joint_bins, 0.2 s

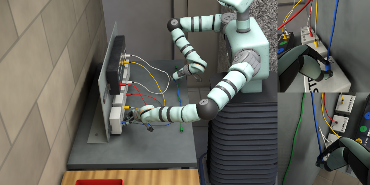R joints 95 30 -115 131 87 -144 143, 392 -139 64, 36 -70 -62, 89 46 0, 3, tips 13 29 105, 14 50 106, 6 38 53. L joints 57 61 -63 77 -57 24 53, 644 260 55, 78 -2 -63, 2 100 -1, 11, tips 13 -22 104, 13 -56 105, 6 -37 62. Torso joints 245. Base. Camera 419 1623 1117, 9 -83 -54, -100 -6 -7

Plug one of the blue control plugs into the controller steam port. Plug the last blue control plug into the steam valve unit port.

132 133 143 134 103 146 84 0 128 126 129 128 129 128 128 128 128 128 128 128 128 128 128 128 36 128 128 128 128 128 128 128 128 128 128 128 128 128
